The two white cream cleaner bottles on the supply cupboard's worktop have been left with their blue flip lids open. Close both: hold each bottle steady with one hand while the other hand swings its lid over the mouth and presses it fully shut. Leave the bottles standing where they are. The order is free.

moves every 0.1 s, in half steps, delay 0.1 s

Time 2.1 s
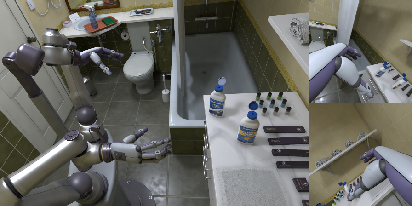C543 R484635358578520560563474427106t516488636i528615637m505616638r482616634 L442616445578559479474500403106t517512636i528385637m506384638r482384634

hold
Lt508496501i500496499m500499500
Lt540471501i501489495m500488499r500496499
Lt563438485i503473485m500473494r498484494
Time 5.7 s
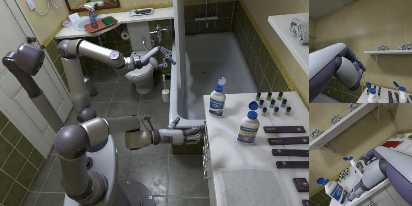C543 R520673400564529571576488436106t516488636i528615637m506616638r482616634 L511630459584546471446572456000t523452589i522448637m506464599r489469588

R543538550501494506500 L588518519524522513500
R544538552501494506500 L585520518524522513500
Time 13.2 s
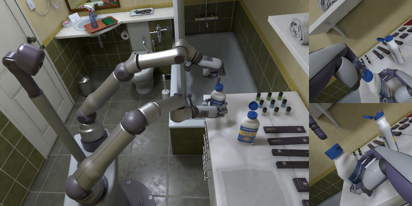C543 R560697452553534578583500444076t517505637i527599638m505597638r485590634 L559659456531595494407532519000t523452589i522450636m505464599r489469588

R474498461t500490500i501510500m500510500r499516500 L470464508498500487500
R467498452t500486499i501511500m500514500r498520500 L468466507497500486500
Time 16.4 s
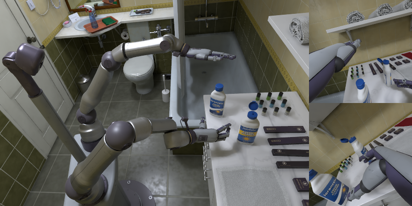C543 R552693413548531582586500449106t517488635i528615637m505616638r482616634 L551644450537580452408538493033t561385582i533342606m505330611r478339605

R524500463504494498500 L514500488466498512500
R523498462504494498500 L513500487465498511500
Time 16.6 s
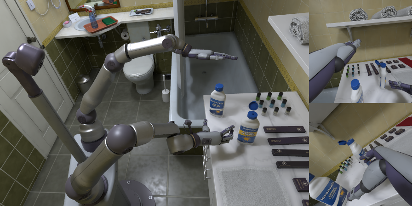C543 R555693409546530583587500451106t517488635i528615637m505616638r482616634 L552644448533574442406532488033t561385582i533342606m505330611r478339605

R524498463502494499500 L513502487465498511500
R524498463504494498500 L514502488466498512500
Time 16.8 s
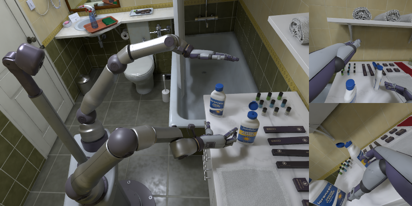C543 R557693404544529585589500454106t517488635i528615637m506616638r482616634 L553644446531567433405527483033t561385582i533342606m505330611r478339605

R526500463504494498500 L513502487464498513500
R526500463504494498500 L513504485464496513500
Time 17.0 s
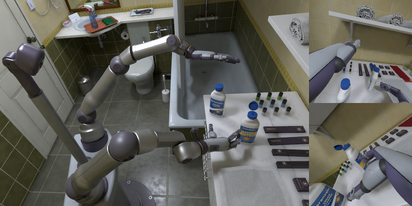C543 R560693400542527586590500456106t517488635i528615637m506616638r482616634 L555644445528560425404520480033t561385582i533342606m506330611r478339605

R525498465504494498500 L513504487466496512500
R527500464504494498500 L514504484465498511500
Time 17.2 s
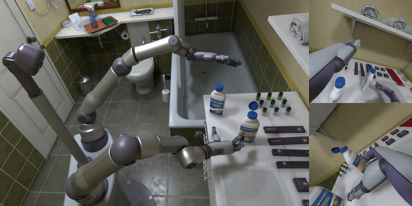C543 R563693397541526588591500458106t517488635i528615637m505616638r482616634 L556644443527550418404512476033t561385582i533342606m505330611r478339605

R527500464504494498500 L513506485465498511500
R527498464504496498500 L513504485466498512500
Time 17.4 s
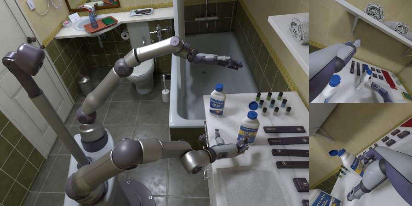C543 R566693393538525589592500460106t517488635i528615637m506616638r482616634 L558644441525540412403505474033t561385582i533342606m505330611r478339605

R528498466504496498500 L514506484464498513500
R531500467502494499500 L515510481464496513500
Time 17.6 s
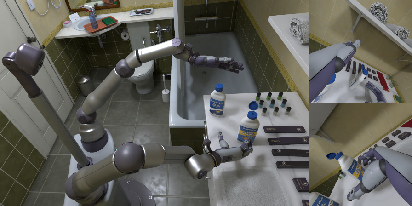C543 R568692389537524590592500462106t517488635i528615637m506616638r482616634 L559644439524529408404497474033t561385582i533342606m505330611r478339605

R533502468502494499500 L513510480466496512500
R533502472504496498500 L513514480466498512500
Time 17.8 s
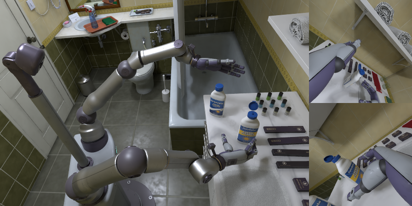C543 R572692386535523591593500464106t517488635i528615637m506616638r482616634 L560644437525518405404489473033t561385582i533342606m506330611r478339605

R534504483 L515516481468498511500
R531506496502498499500 L514516482471498510500
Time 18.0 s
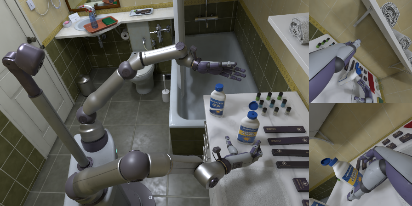C543 R575693383534522592594500466106t517488635i528615637m506616638r482616634 L562645434525507403405481475033t561385582i533342606m506330611r478339605

R523508506502498499500 L509516487477498507500
R514506511502498499500 L506516490483498506500
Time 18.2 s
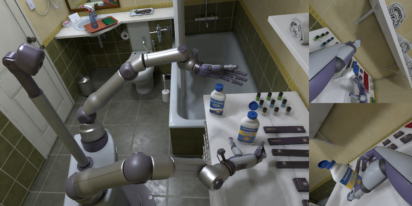C543 R579693383533521592594500467106t517488635i528615637m506616638r482616634 L563647433525498403406475476033t561385582i533342606m505330611r478339605

L504508494
hold
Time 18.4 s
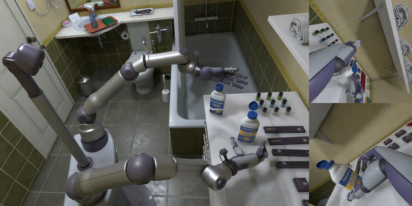C543 R580694384532521593595500467106t517488635i528615637m506616638r482616634 L564648432526493404407472477033t561385582i533342606m506330611r478339605

hold
hold
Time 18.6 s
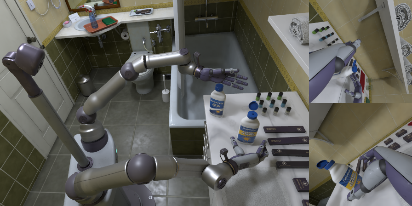C543 R580694384532521592595500467106t517488635i528615637m505616638r482616634 L564648432526493404407472477033t561385582i533342606m506330611r478339605

R507506519 L511500486
R515510539 L523504469
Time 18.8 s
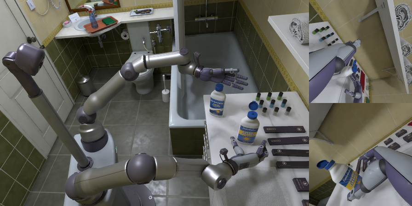C543 R580694386532521592594500467106t517488635i528615637m505616638r482616634 L565648430526493404407472477033t561385582i533342606m505330611r478339605

R522514554 L532510453
R524510562t500501501i500499501m500498500r500498500 L535508445
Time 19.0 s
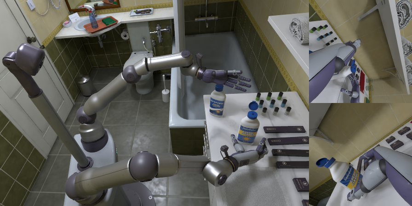C543 R582695392532521593595500467106t517488635i528615637m505616638r482616634 L568649426526493404407472477033t561385582i533342606m505330611r478339605

R524512562 L529512441
R519508556t500503501i500498501m500498500r500498500 L519510448
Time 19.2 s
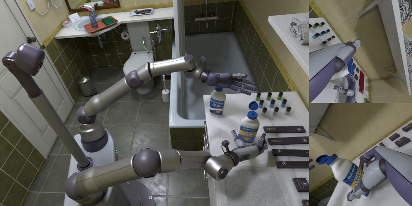C543 R585697398532521593595500468106t517488636i528614638m505614638r483614634 L572650419526493404407472477033t561385582i533342606m505330611r478339605

R512506539t500507502r500498500 L511510463
R509502522t500517504i500493502m500496501 L504508476
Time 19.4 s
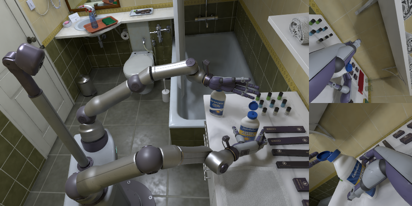C543 R587698403532521593595500467106t517491637i528613638m505614638r483613634 L573651415526493404407472477033t561385582i533342606m505330611r478339605

R505500511t500502501i500499500m500499500 L499504489
Rt500495499m500499500
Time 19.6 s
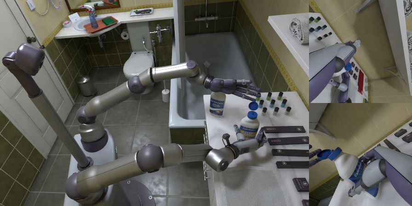C543 R587698404532521593595500467094t517500639i528609639m506612638r483612634 L573652413526493404407472477033t561385582i533342606m506330611r478339605

Ri500502499 L500498500
Rt500499499i500499500m500498500r500498500
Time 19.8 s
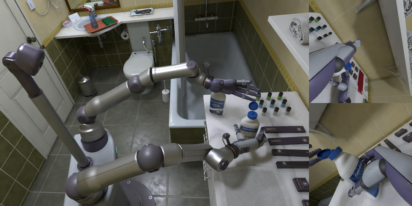C543 R587698404532521592595500467103t517492637i528611638m505612638r483612634 L573652413526493404407472477033t561385582i533342606m506330611r478339605

Rt500503500i500495500m500496500r500496500
Rt500504500m500496500
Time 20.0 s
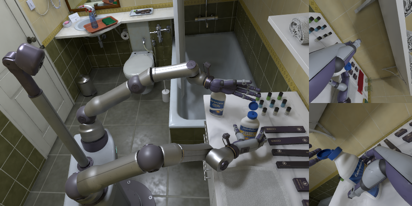C543 R587698404532521592594500467099t517494637i528609638m506610638r483610634 L573652413526493404407472477033t561385582i533342606m505330611r478339605

Rt500504500i500496500m500496500r500496500
Rt500504500i500496500m500496500r500496500
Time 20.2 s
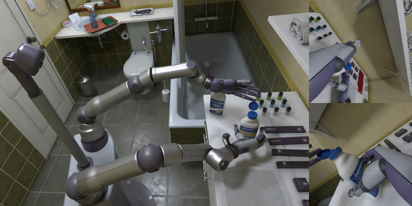C543 R587698404532521592594500467094t517497637i528606638m506608638r483608634 L573652413526493404407472477033t561385582i533342606m505330611r478339605

Rt499504500i500496500m500496500r500496500
Rt499503500i500496500m500496500r500496500
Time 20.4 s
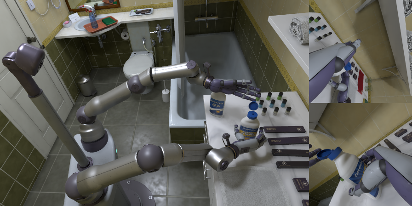C543 R587698404532521592594500467088t517500637i527603638m506605638r483606634 L573652413526493404407472477033t561385582i533342606m505330611r478339605

Rt500503500i500496500m500495500r500496500
Rt500503500i500496500m500495500r500496500
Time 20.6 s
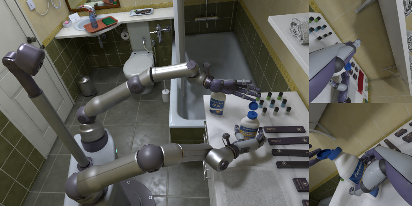C543 R587698404532521592594500467084t516501637i527601638m506602638r484603634 L573652413526493404407472477033t561385582i533342606m506330611r478339605

Rt500503500i500496500m500495500r500496500
Rt500503500i500496500m500495500r500496500
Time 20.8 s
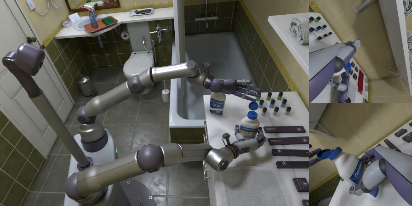C543 R587698404532521592594500467078t516504637i527598638m505599638r484600634 L573652413526493404407472477033t561385582i533342606m505330611r478339605

Rt500503500i500496500m500495500r500496500
Ri500501500m500500499r500496500
Rt500505500i500497500m500498499r500495500
Rt501520499i499489500m500494499
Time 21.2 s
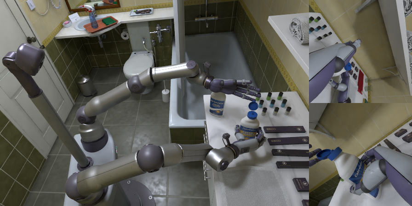C543 R587698404532521592594500467077t517505637i527597638m505598638r484596634 L573652413526493404407472477033t561385582i533342606m506330611r478339605

Rt502533497i499481499m500489499r500496500
Rt502536496i499481499m500489499r500495500
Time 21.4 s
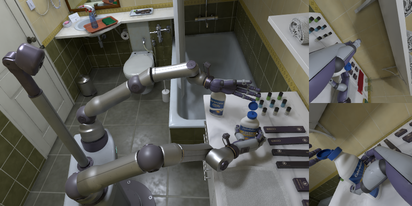C543 R587698404532521592595500467072t517507637i526595638m505596638r484596634 L573652413526493404407472477033t561385582i533342606m505330611r478339605

Rt502537494i498479498m500487498
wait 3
L495498489
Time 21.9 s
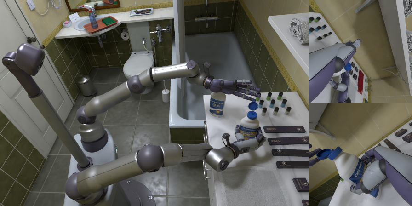C543 R587698404532521592595500467072t517507637i526595638m506596637r484596634 L573652413526493404407472477033t561385582i533342606m506330611r478339605

L491496478
L489488474
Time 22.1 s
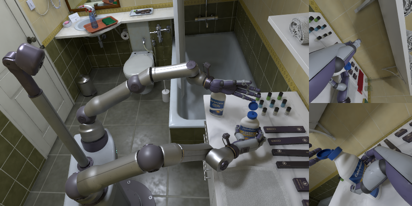C543 R587698404532521592594500467072t517507637i526595638m505596637r484596634 L572651411526493404407472477033t561385582i533342606m506330611r478339605

L490482476
L488480470505500497500
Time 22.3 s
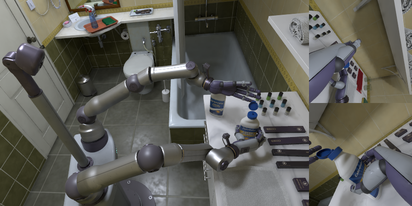C543 R587698404532521592594500467072t517507637i526595638m506596637r484596634 L571649409526493404407472477033t561385582i533342606m505330611r478338605

L487486460513500496500
L485496456517500494500
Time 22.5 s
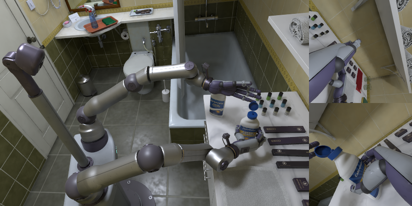C543 R587698404532521592595500467072t517507637i526595638m505596637r484596634 L570648404526497403406475476033t561385582i533342606m506330611r478338605

L484504454517500494500
L485510456517500494500
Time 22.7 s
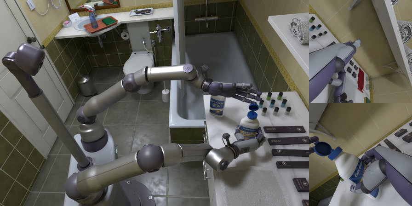C543 R587698404532521592595500467072t517507637i526595638m506596637r484596634 L568648400526502403406479474033t561385582i533342606m505330611r478338605

L486514458513502496500
L489518470508500498500
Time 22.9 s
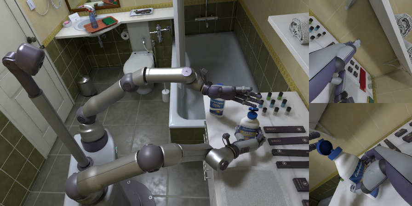C543 R587698404532521592595500467072t517507637i526595638m505596637r484596634 L566650395526507404405482473033t561385582i533342606m506330611r478338605

L493520477504500498500
L496520488500500500500
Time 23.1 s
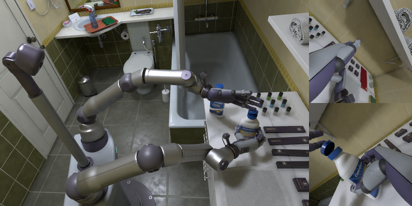C543 R587698404532521592595500467072t517507637i526595638m505596637r484596634 L565652392526509404405483473033t561385582i533342606m505330611r478338605

L498522496499500503500
L498520501496500506500
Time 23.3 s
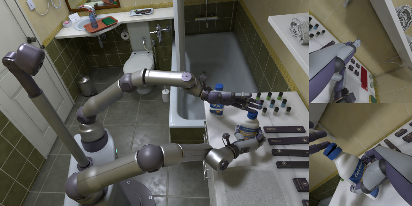C543 R587698404532521592595500467072t517507637i526595638m505596637r484596634 L565654392526508404405483473033t561385582i533342606m505330611r478339605

L500522500495500509500
L500526500495500512500r500501500
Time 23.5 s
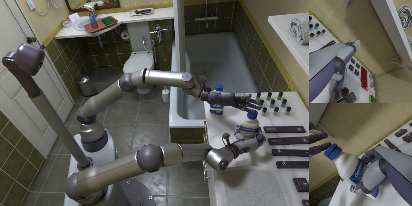C543 R587698404532521592594500467072t517507637i526595638m506596637r484596634 L565654392526508404405483473033t561385582i533342606m505330611r478339606

L500528500494500514500
L499528498494502514500r500499499
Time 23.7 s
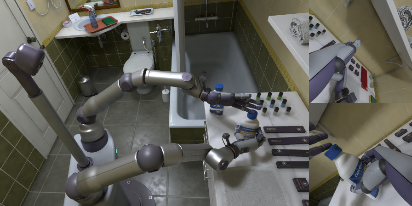C543 R587698405532521592594500467072t517507637i526595638m505596637r484596634 L565654392527507404405482472033t561385582i533342606m506330611r478341607

Lr500501500
Lr500500499
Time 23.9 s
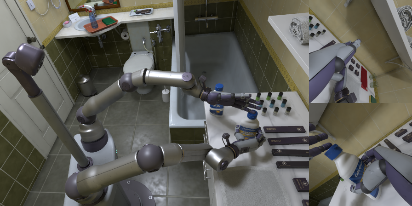C543 R587698405532521592594500467072t517507637i526595638m506596637r484596634 L565654392526508404405483473033t561385582i533342606m505330611r478341608

Lr500498498
L500524496494502514500r500499499
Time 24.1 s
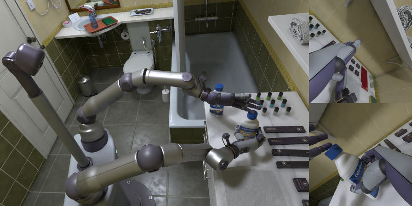C543 R587698404532521592594500467072t517507637i526595638m506596637r484596634 L565655392527508404405483473033t561385582i533342606m506330611r478342608

L498512496497502508500
Rt500528497i499485499m500491499r500496500 L498500496502502504500r500497496
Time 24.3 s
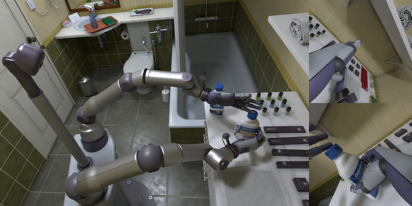C543 R587698404532520592594500467072t517507637i526595638m505596637r484596634 L565655392526509404405484473033t561385582i533342606m506330611r478342608

Rt500509500i500495500m500497500r500499500 L497486499499500503500r500498498
Rt500499500i500501500m500501500r500501500 L495474503497500504500r500497497
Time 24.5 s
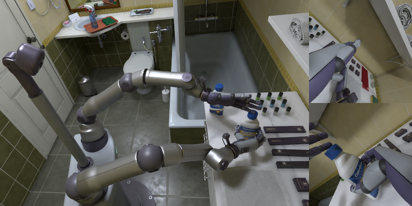C543 R587698404532521592594500467073t517506637i526595638m506596638r484596634 L565654392526509404405485473033t561385582i533342606m506330611r478340606

Rt500499500i500501500m500501500r500502500 L490468503r500499500
R499500498t500499500i500502500m500502500r500502500 L486464503496500502500r500500501
